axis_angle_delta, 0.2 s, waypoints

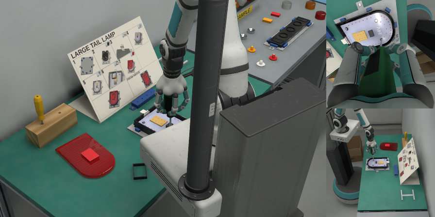R 411 -59 167, 3 -1 -100, -62 79 -2, 38, tips 0 -28 146, 27 -6 145, 9 24 144, -16 22 145, -25 -8 146. Base. Camera -606 655 1140, 65 -44 -62, -55 -84 2

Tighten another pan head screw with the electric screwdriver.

position: 0.0 0.0 0.5; rotation: 0.76 -0.21 -0.62 0.2; gripper: 2.3; thumb: 0.0 2.3 -1.2; index: -2.8 0.8 -1.7; middle: -0.8 -2.4 -1.5; ring: 1.6 -2.4 -1.7; little: 3.0 0.9 -2.0
base: 0.0 0.0 0.0
